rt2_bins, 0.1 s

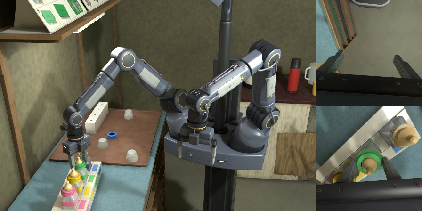R 451 -498 137, 1 0 -100, -96 28 -1, 57. L 445 15 279, 0 0 -100, 0 100 0, 110. Base. Camera 1516 303 988, -84 -34 -41, -37 93 -1

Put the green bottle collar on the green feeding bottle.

0 128 128 128 128 128 87 149 128 128 128 128 128 128 0 128 128 128
